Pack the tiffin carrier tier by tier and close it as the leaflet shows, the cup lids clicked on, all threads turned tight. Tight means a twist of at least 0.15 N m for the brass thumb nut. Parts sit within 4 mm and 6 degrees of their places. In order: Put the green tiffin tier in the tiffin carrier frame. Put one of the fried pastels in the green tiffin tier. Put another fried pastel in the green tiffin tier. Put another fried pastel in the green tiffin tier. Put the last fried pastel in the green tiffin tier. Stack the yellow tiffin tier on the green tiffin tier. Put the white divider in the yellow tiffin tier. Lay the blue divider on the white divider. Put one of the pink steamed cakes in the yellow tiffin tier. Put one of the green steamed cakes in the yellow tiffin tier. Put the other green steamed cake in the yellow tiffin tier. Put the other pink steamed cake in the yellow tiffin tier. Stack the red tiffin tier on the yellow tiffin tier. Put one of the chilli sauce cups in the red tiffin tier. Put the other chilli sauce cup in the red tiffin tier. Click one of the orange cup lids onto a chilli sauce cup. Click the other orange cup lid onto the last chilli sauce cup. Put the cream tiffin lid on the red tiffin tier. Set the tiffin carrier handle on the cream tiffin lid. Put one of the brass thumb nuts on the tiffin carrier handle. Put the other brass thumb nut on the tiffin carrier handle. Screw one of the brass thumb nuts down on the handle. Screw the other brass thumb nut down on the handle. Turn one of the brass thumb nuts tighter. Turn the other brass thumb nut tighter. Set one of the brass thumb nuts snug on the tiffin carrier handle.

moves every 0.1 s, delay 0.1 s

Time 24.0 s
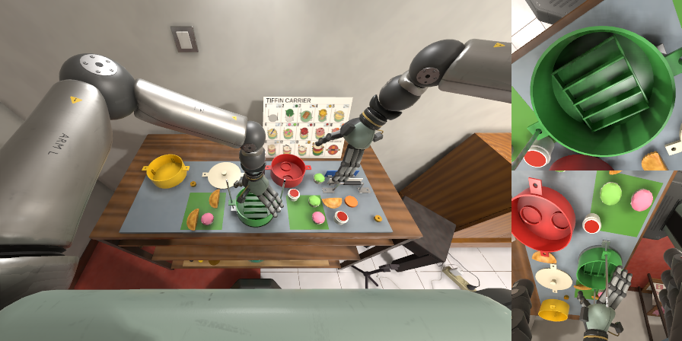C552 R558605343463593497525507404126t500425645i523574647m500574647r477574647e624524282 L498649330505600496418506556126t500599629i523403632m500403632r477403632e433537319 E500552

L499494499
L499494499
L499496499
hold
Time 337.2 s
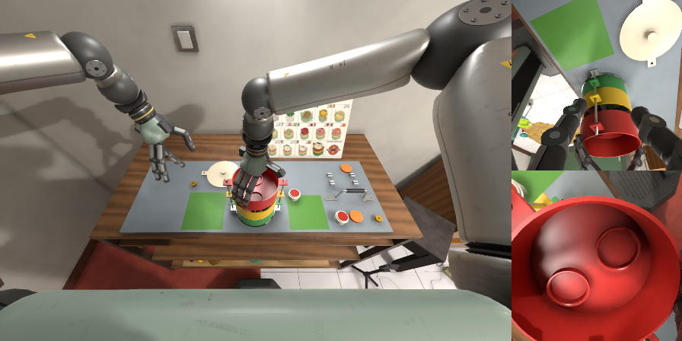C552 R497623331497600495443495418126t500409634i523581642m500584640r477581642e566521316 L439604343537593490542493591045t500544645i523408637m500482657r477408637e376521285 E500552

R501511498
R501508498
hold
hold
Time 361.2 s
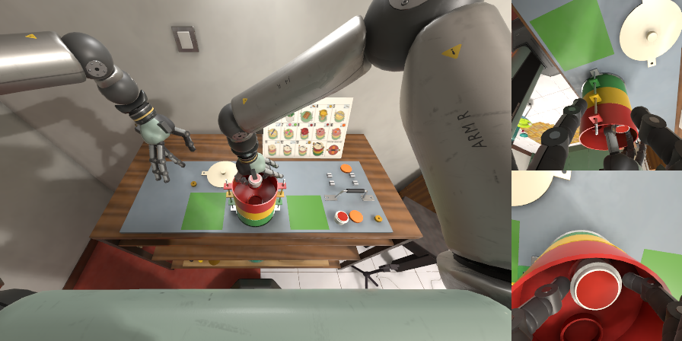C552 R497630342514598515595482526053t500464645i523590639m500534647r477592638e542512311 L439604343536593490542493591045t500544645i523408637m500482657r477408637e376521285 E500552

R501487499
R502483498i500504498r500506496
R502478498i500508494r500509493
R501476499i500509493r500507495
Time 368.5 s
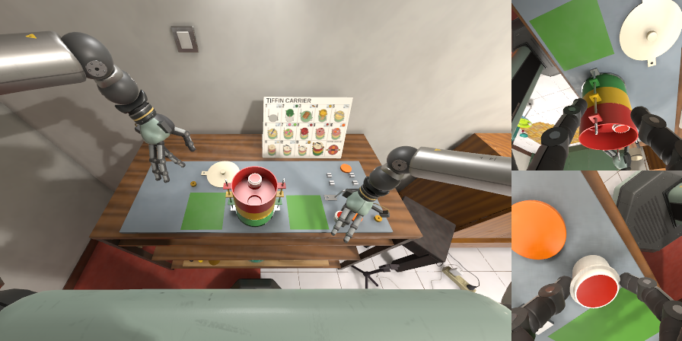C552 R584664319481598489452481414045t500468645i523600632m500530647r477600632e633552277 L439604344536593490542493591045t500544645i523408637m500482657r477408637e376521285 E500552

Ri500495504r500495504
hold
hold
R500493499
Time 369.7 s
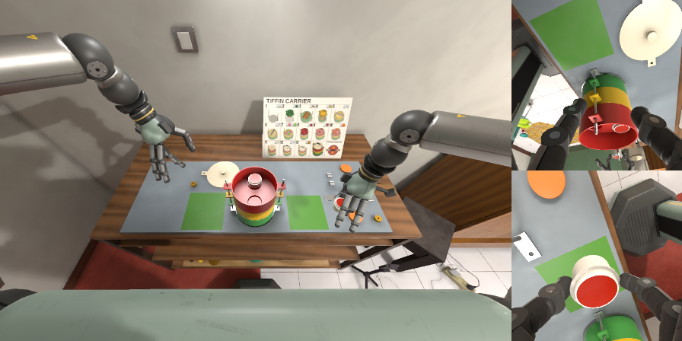C552 R573634320486598488475485405044t500468645i523593637m500530647r477593637e632542278 L439604344536593490542493591045t500544645i523408637m500482657r477408637e376521285 E500552

R471445500501483499500e478455516
R468449500501481499500e472453517
R463455500501478499500e466454519
R454469501501472498500e455458527
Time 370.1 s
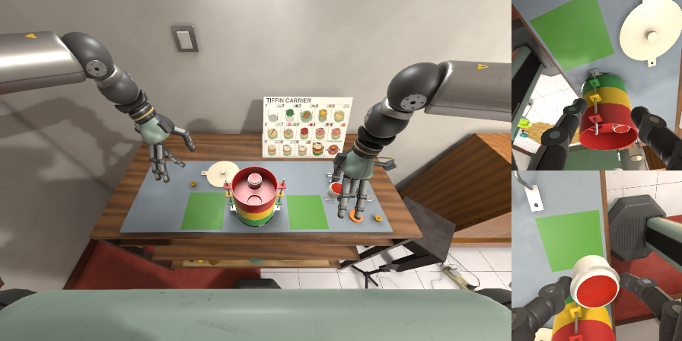C552 R559611320492599488502488401044t500468645i523593637m500530647r477593637e623524284 L439604344536593490542493591045t500544645i523408637m500482657r477408637e376521285 E500552

R447486501501467498500e447469534
R442496502500465499500e441479536
R442500502499465499500e438485534
R443503501499465499500e435490530
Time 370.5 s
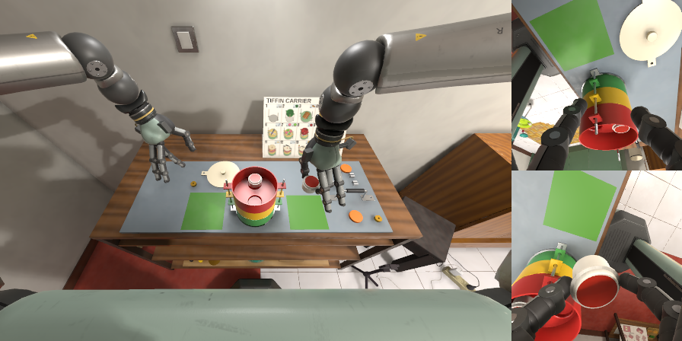C552 R536605321501599486548487413044t500468645i523593637m500530647r477593637e602509297 L439604344536593490542493591045t500544645i523408637m500482657r477408637e376521285 E500552

R443505500498465500500e432494525
R444509500497466500500e430499520
R444512501496466499500e427502515
R452514501497470499500e435506509
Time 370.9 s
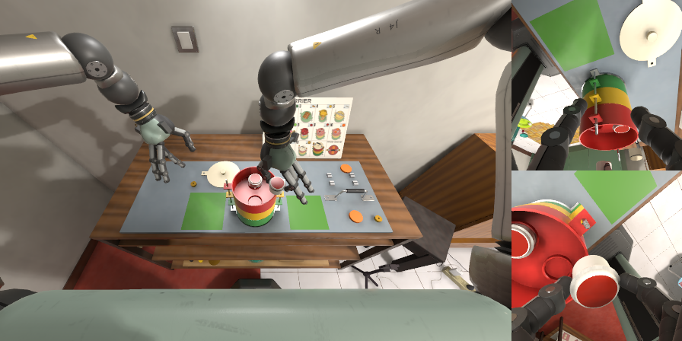C552 R511608322511598485585483450044t500468645i523593637m500530647r477593637e572506307 L439604343536593490542493590045t500544645i523408637m500482657r477408637e376521285 E500552

R462516501497476500500
R479522500498486501500e472518509
R494526499500495501500
R501523499
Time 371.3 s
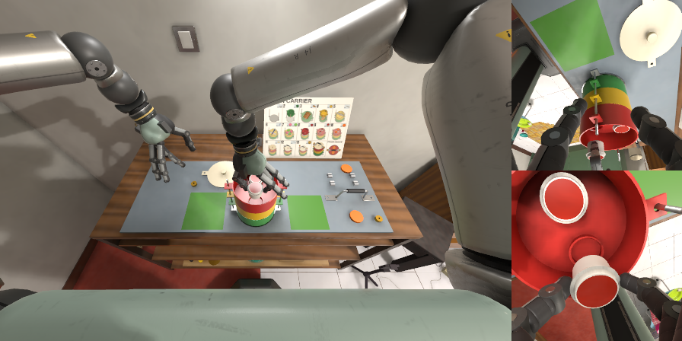C552 R498617323517597485596480478044t500468645i523593637m500530647r477593637e551510311 L439604343537593490542493591045t500544645i523408637m500482657r477408637e377521285 E500552

R502515499
R501507499
R500502498
hold
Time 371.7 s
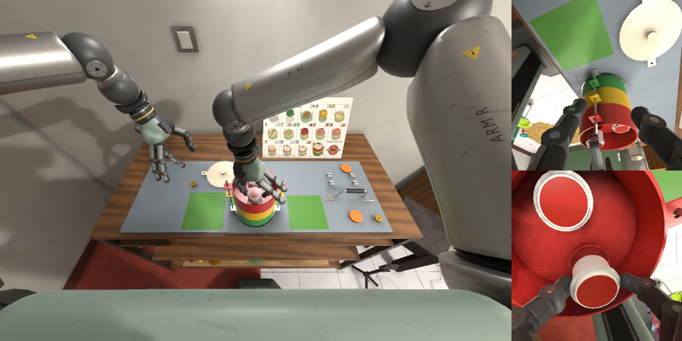C552 R497623322516598486596481478044t500468645i523593637m500530647r477593637e549515313 L439604343536593490542493590045t500544645i523408637m500482657r477408637e376521285 E500552

hold
hold
hold
R502499499
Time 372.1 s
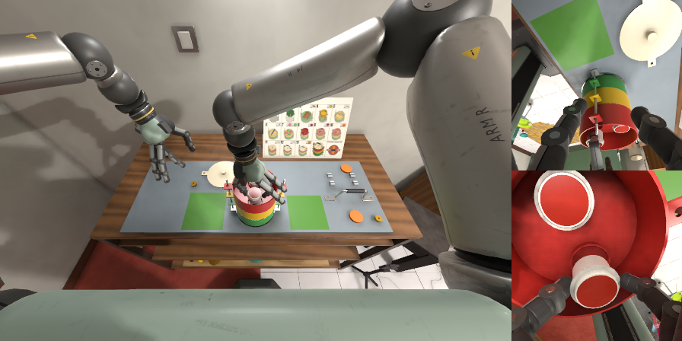C552 R497623322516598486596481478044t500468645i523593637m500530647r477593637e549515313 L439604343536593490542493591045t500544645i523408637m500482657r477408637e376521285 E500552

R503499499
hold
hold
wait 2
R501502498499500500500
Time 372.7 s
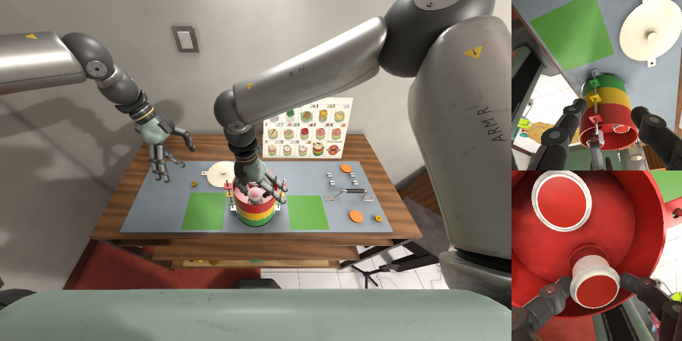C552 R498623323516598486596481478044t500468645i523593637m500530647r477593637e549515313 L439604343537593490542493591045t500544645i523408637m500482657r477408637e376521285 E500552

R501504498
R501504499499500500500
R501503499499500500500
R501504498498500500500
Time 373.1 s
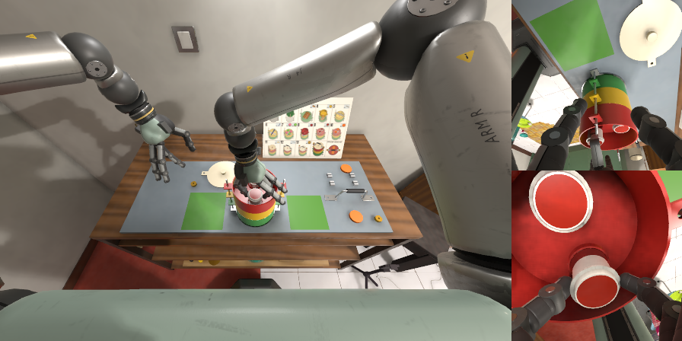C552 R498625322516597484596480478044t500468645i523593637m500530647r477593637e549517314 L439604343537593490542493591045t500544645i523408637m500482657r477408637e376521285 E500552

R501504498
R501504499
R501504499
R501505499
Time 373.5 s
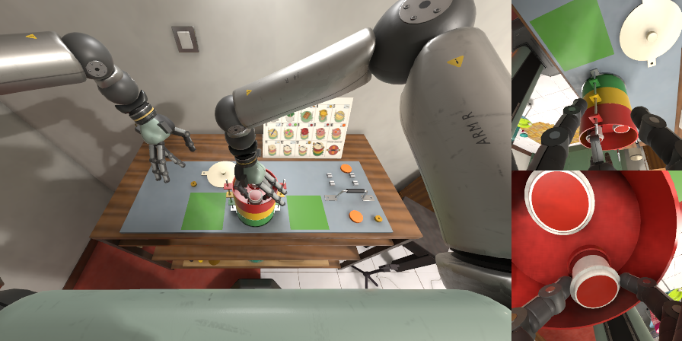C552 R498627322516597482596480478044t500468645i523593637m500530647r477593637e548518314 L439604343536593490542493591045t500544645i523408637m500482657r477408637e376521285 E500552

R501505499
R501504498
R501504498
R501505498
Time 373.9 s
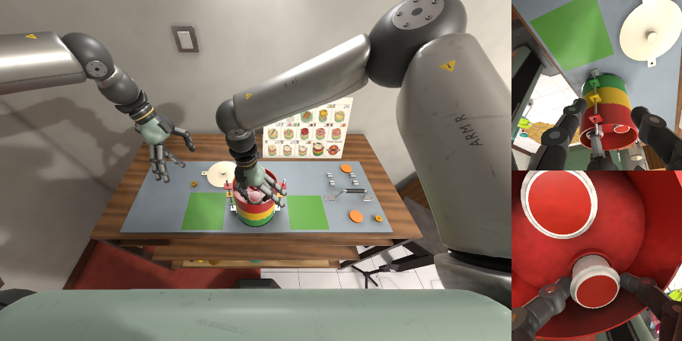C552 R498629322516597483596480478044t500468645i523593637m500530647r477593637e548520315 L439604343537593490542493591045t500544645i523408637m500482657r477408637e376521285 E500552

R501504499
R501502499
hold
R501499499
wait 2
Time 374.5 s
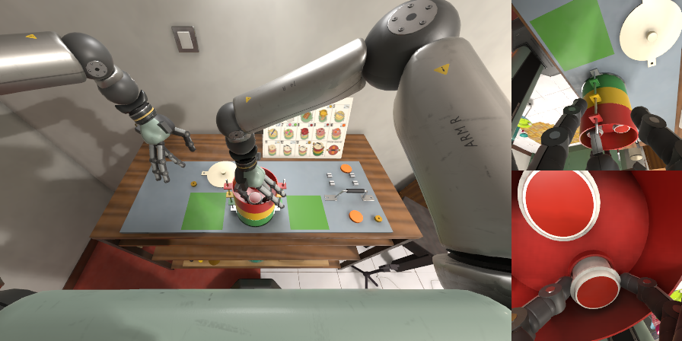C552 R498631322516597483596480478044t500468645i523593637m500530647r477593637e548521316 L439604343537593490542493591045t500544645i523408637m500482657r477408637e376521285 E500552

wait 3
Rt500502500m500495499
Rt500501500m500499500
Rt500499500m500501500
hold
Rt500499500m500501500
Rt500498500m500501500
Rt500496500m500503500
hold
Rt500498500i500503498r500503498
Ri500506495r500506495
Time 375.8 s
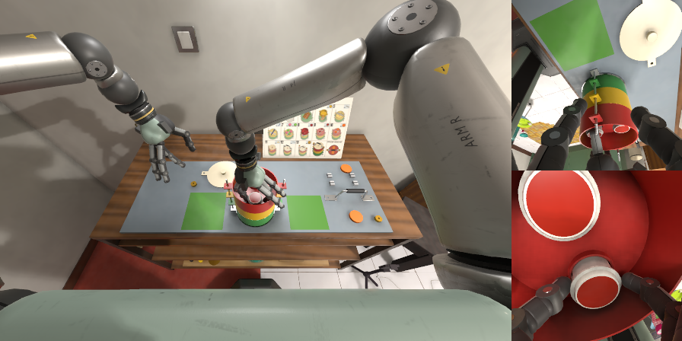C552 R498631322516597483596480478052t500464645i523593637m500534647r477593637e547521315 L439604343537593490542493591045t500544645i523408637m500482657r477408637e376521285 E500552

R501498499i500507494r500507494
R501494499i500504497r500504497
R502488499i500507494r500507494
R502481498
R501477498
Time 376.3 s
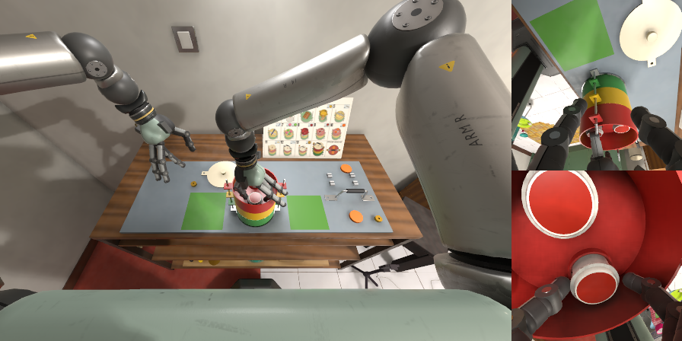C552 R498628322517597483596480478053t500464645i523599633m500534647r477599633e548519315 L439604343537593490542493591045t500544645i523408637m500482657r477408637e376521285 E500552

R501479499r500501499
R501484500
R501492500
R501498499
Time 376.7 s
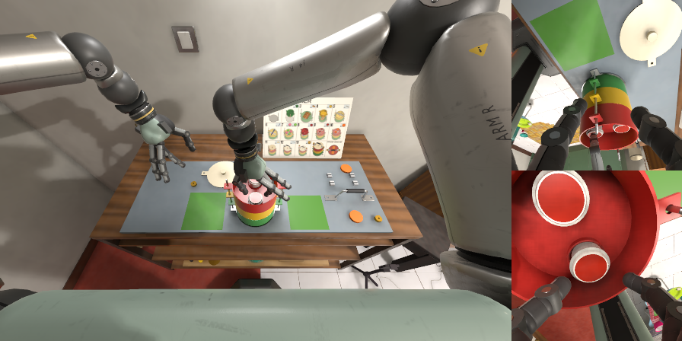C552 R498620322516597483596480478053t500464645i523603629m500534647r477602630e550514313 L439604343537593490542493590045t500544645i523408637m500482657r477408637e376521285 E500552

hold
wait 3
R500499498
hold
hold
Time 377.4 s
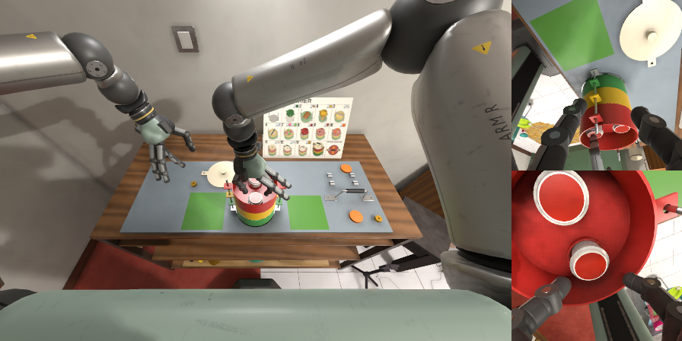C552 R498620322516597482596480478053t500464645i523603629m500534647r477602630e549514313 L439604343536593490542493590045t500544645i523408637m500482657r477408637e376521285 E500552

R502499499500501500500
R507497499501503500500t500496500m500504500
R515494498502506500500
R527488498503512499500t500496500
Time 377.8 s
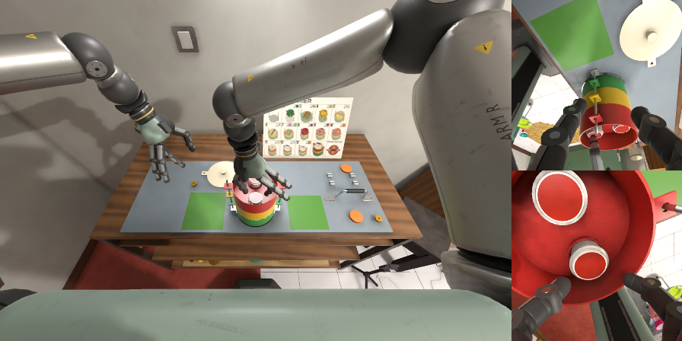C552 R499619322516597483595480476054t500464645i523603629m500535647r477602630e551514313 L439604343537593490542493591045t500544645i523408637m500482657r477408637e377521285 E500552

R539482499504519499500
R549477499506524498500
R555476498507527498500
R559479498507529498500e559489478
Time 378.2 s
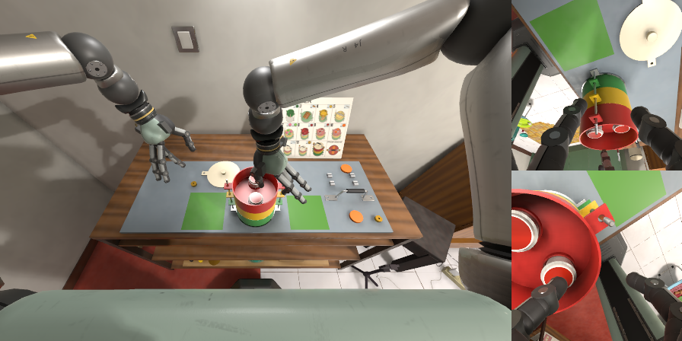C552 R514612322513598485585481451060t500460645i523603629m500538647r477602630e569510310 L439604343537593490542493591045t500544645i523408637m500482657r477408637e376521285 E500552

R561484498506530498500e555484470
R562490498506531498500e552490468
R562495498506531499500e555501468
R563499498506531500500e555511468
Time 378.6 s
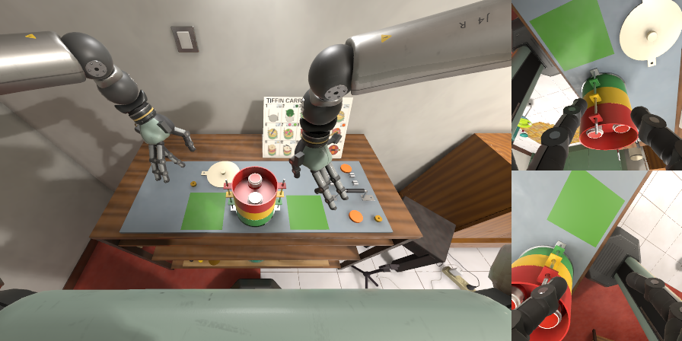C552 R539605322510599490555487417060t500460645i523603629m500538647r477602630e594505298 L439604343537593490542493590045t500544645i523408637m500482657r477408637e376521285 E500552

R562502499506531500500e551516467
R558512499505530500500e544522470
R554524498504528500500e539528473
R545538498503523500500e532537482
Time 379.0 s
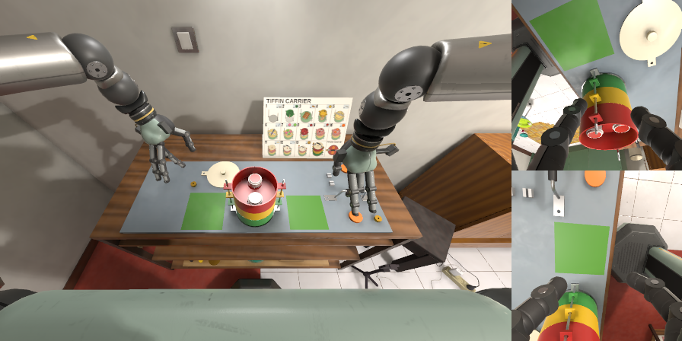C552 R566608322505600495511495401060t500460645i523603629m500538647r477602630e618512283 L439604344536593490542493590045t500544645i523408637m500482657r477408637e376521285 E500552

R537548499503519500500e525539489
R532552499503517500500
R531552500503516501500e517539490
R531553499502516501500e518544487
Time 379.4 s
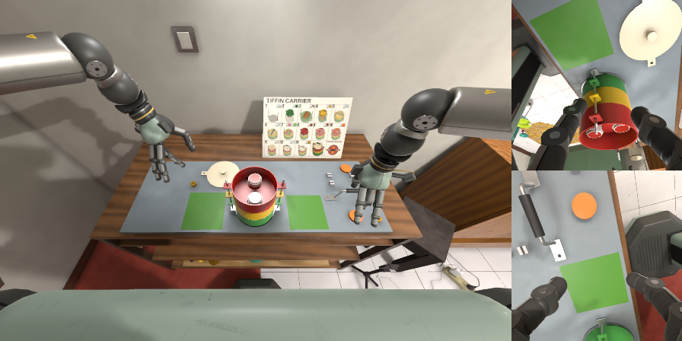C552 R583627322503600498480499402060t500460645i523603629m500538647r477602630e630528276 L439604344536593490542493591045t500544645i523408637m500482657r477408637e376521285 E500552

R530551498503516501500e515545485
R528545498503514500500e512536485
R524539499502512500500e508528489
R515526500502508500500
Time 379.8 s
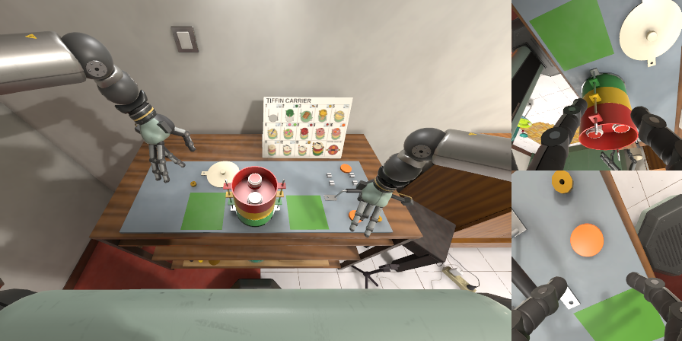C552 R597649322501600500458501409060t500460645i523603629m500538647r477602630e637546270 L439604344536593490542493591045t500544645i523408637m500482657r477408637e376521285 E500552

R509515499501505500500
R503506500
R500501499
R499499499501500500500
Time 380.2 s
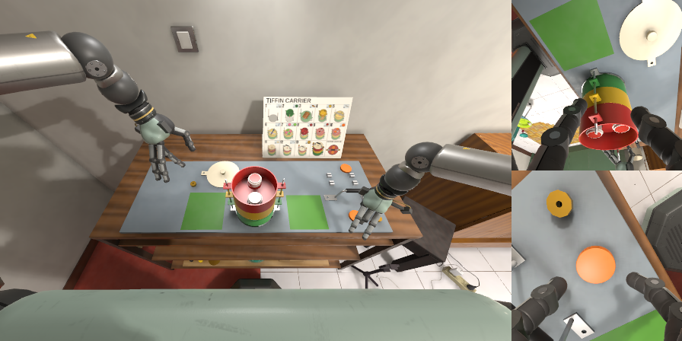C552 R602658322501600501450502413060t500460645i523603629m500538647r477602630e638550268 L439604344536593490542493591045t500544645i523408637m500482657r477408637e376521285 E500552

hold
hold
R499503499
R499508500
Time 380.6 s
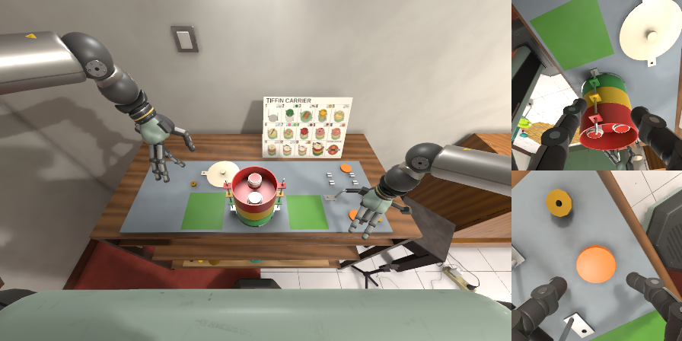C552 R602658322501600502450502413060t500460645i523603629m500538647r477602630e638550268 L439604344536593490542493591045t500544645i523408637m500482657r477408637e376521285 E500552

R500514499
R500516499e497510507 Le501500502
R500514499500500499500e497510506
R500511499
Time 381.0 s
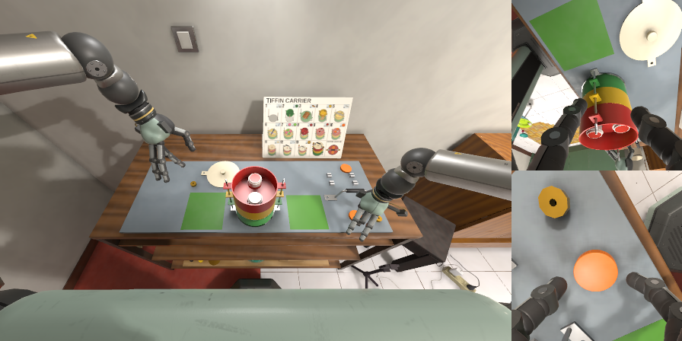C552 R602663322501600502450502413060t500460645i523603629m500538647r477602630e637553269 L439604344536593490542493591045t500544645i523408637m500482657r477408637e376521285 E500552

R499507500
R499505499
R500503499
Rm500501500
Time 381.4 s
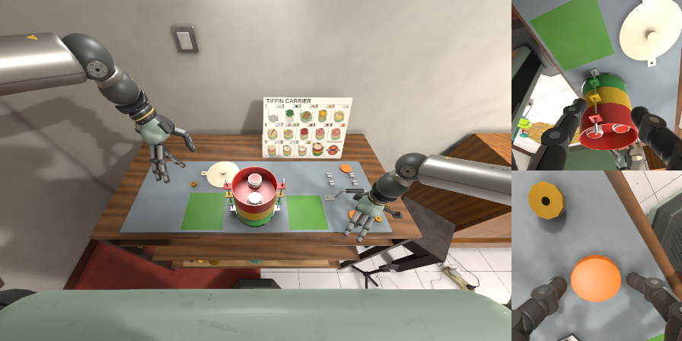C552 R601668322502600502450502413060t500460645i523603629m500538646r477602630e636555271 L439604344536593490542493590045t500544645i523408637m500482657r477408637e376521285 E500552

R500501499500500500500
hold
Rt500502500m500499500
Rt500505500m500495500
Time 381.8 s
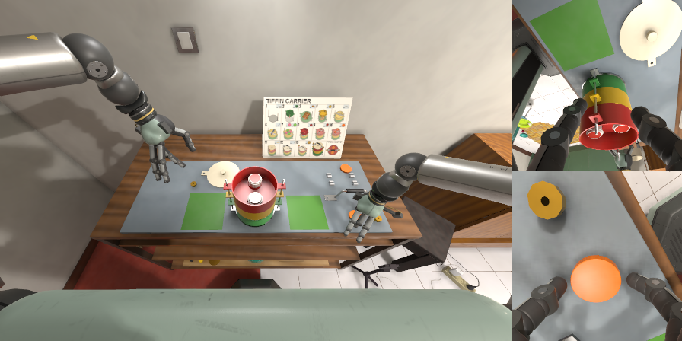C552 R602668323501600501450502413061t500460645i523603629m500538646r477602630e636555271 L439604344536593490542493591045t500544645i523408637m500482657r477408637e376521285 E500552

hold
Rt500505500m500495501
Rt500505500m500495501
Rt500505500
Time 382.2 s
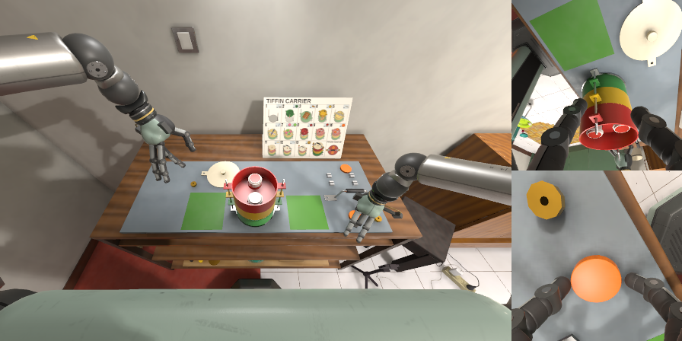C552 R602668323501600501450502413054t500465645i523603629m500536646r477602630e636555271 L439604344536593490542493591045t500544645i523408637m500482657r477408637e376521285 E500552

Rt500505500m500495500
Rt500505500m500495500
Rt500505500
Rt500502500i500499501r500499501
Rt500502499i500496503m500494499r500496503
Rt500503499i500495504m500493499r500495504
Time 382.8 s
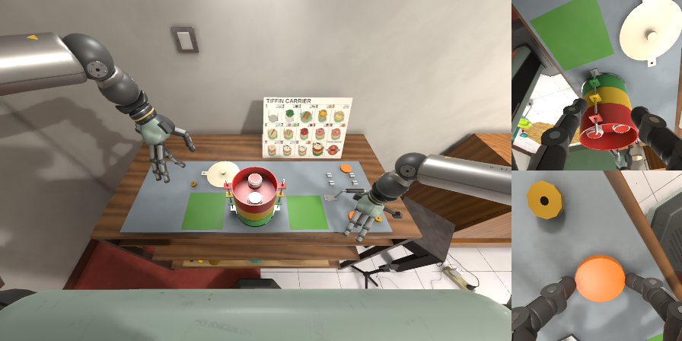C552 R602668323501600501450502413049t500470645i523602629m500536647r477602630e636555271 L439604344536593490542493591045t500544645i523408637m500482657r477408637e376521285 E500552

Ri500495504r500495504
Ri500494505r500494505
Ri500494505r500494505
hold
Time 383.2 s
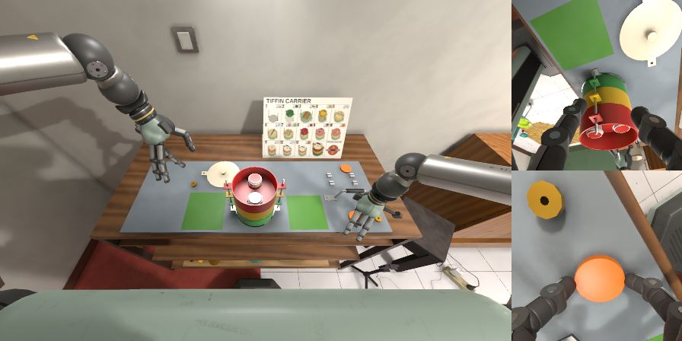C552 R602668323501600501450502413048t500470645i523596635m500535646r477595635e636555271 L439604344536593490542493590045t500544645i523408637m500482657r477408637e376521285 E500552

R500496499i500498501r500499500
R500490499i500500499r500502498
R500487499i500500499r500502498
R500487499i500497502r500497502
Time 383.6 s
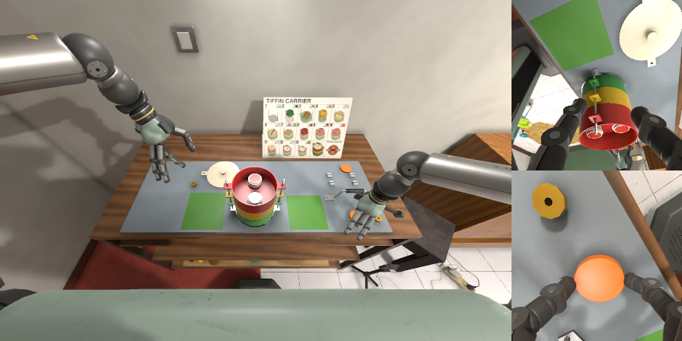C552 R601665322502600501450502413048t500470645i523592637m500535646r477593637e636555270 L439604344536593490542493591045t500544645i523408637m500482657r477408637e376521285 E500552

R500491498
hold
hold
hold
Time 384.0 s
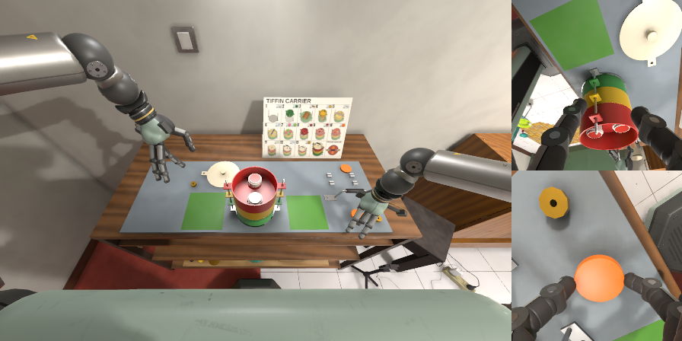C552 R602663322502600502450502413048t500470645i523590639m500535646r477590639e637554269 L439604344536593490542493591045t500544645i523408637m500482657r477408637e376521285 E500552

hold
hold
R498499499
R498499500
hold
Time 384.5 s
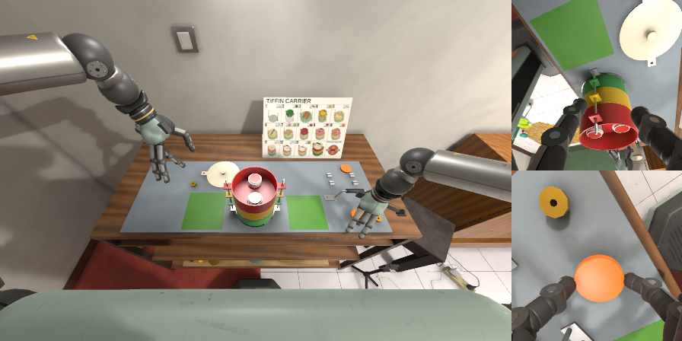C552 R601663322502600502450502413048t500470645i523589639m500535646r477590639e637554269 L439604344536593490542493590045t500544645i523408637m500482657r477408637e376521285 E500552

hold
hold
R500493499
R499485499
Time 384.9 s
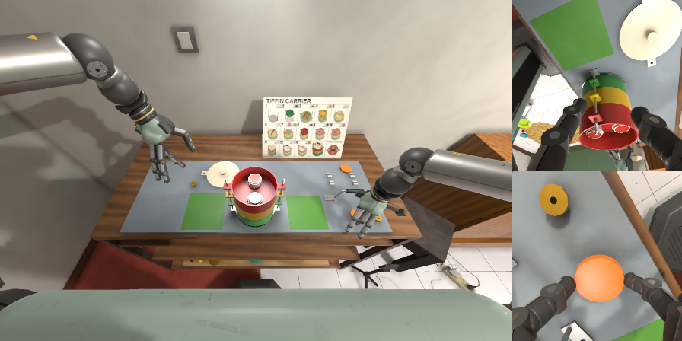C552 R601662322502600501450502413047t500470645i523589639m500535646r477590639e637554269 L439604344536593490542493591045t500544645i523408637m500482657r477408637e376521285 E500552

R493474500500502500500
R487464501500504500500
R478455504500507500500
R471450505500509500500e494482514
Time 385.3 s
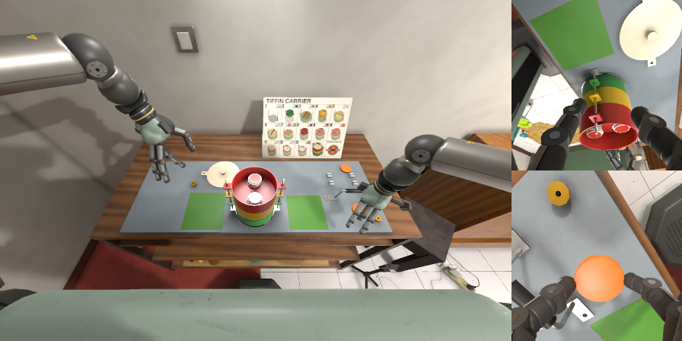C552 R597650323501600502446502416047t500470645i523589639m500535646r477590639e638551268 L439604344536593490542493591045t500544645i523408637m500482657r477408637e376521285 E500552

R468446505500510500500e488471520
R467445505499510500500e485461522
R467445505499510500500e481454521
R468447505499511500500e476449519
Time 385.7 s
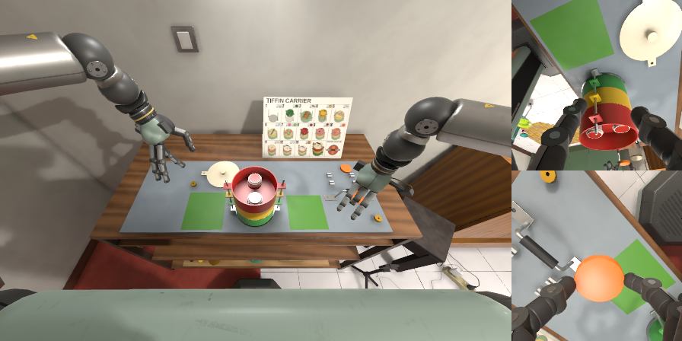C552 R583626326502600502434502425047t500470645i523589639m500534646r477590639e634539274 L439604344536593490542493591045t500544645i523408637m500482657r477408637e376521285 E500552

R466450506499512500500e472450518
R460454507500513500500e467452519
R451469508500516500500e461461525
R444485510499518500500e457475533
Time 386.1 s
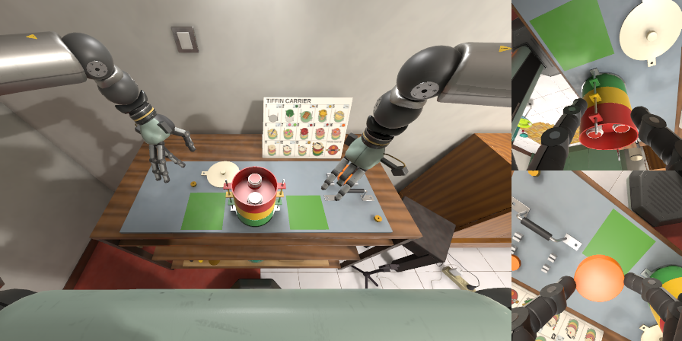C552 R567606329502600502421503438047t500470645i523589639m500534646r477590639e622518281 L439604344536593490542493590045t500544645i523408637m500482657r477408637e376521285 E500552

R439494512499519500500e454486538
R438499512500520501500e452493537
R439501511501520501500e451498534
R439503510501520500500e449502532
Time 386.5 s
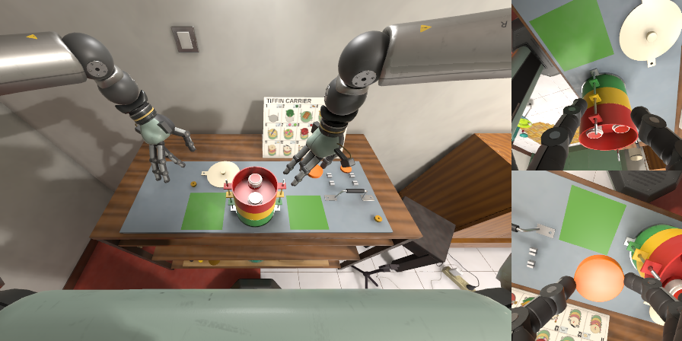C552 R541604334503600501407503464047t500470645i523589639m500534646r477590639e603509296 L439604344536593490542493591045t500544645i523408637m500482657r477408637e376521285 E500552

R441508510500520500500e447507530
R441514510500520501500e447511527
R442517511501519501500
R446518510501518500500
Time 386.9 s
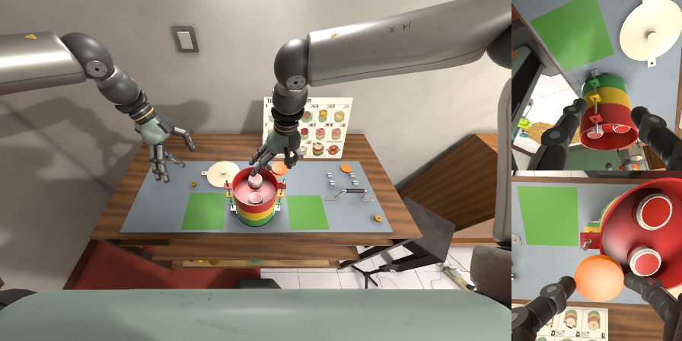C552 R515608339503600500400503493047t500470645i523589639m500534646r477590639e580511309 L439604343536593490542493591045t500544645i523408637m500482657r477408637e376521285 E500552

R458519507501514500500
R472520504501510501500
R488518502501505501500
R498514500
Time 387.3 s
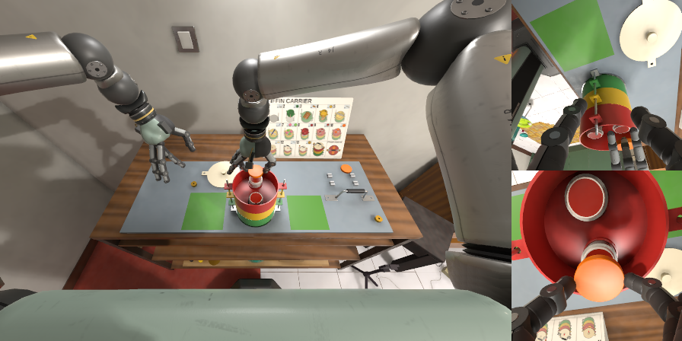C552 R498617342503600500401503512047t500470645i523589639m500534646r477590639e562519315 L439604343537593490542493591045t500544645i523408637m500482657r477408637e377521285 E500552

R502508499
hold
hold
hold
